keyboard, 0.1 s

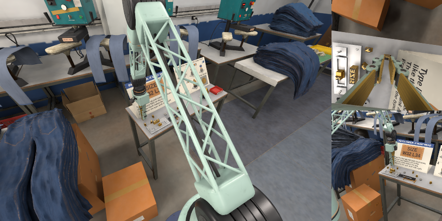R -181 796 788, 0 100 0, -59 0 80, 15. Camera 1660, 0 68 73, 100 0 0

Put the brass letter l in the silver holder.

> r13 s1 q1 x15
